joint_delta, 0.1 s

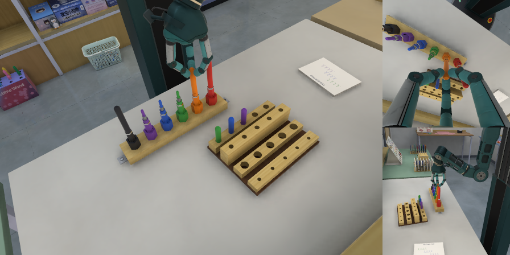R joints 18 -2 125 -41 -107 -121, 324 -150 170, 1 0 -100, 8 100 0, 10, tips 0 -14 152, 11 7 152, -12 7 152. Torso joints 817. Camera 746 -411 546, -56 31 -77, 59 80 -11

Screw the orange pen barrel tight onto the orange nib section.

R493521478465443561498t500500500i500499499m500500500
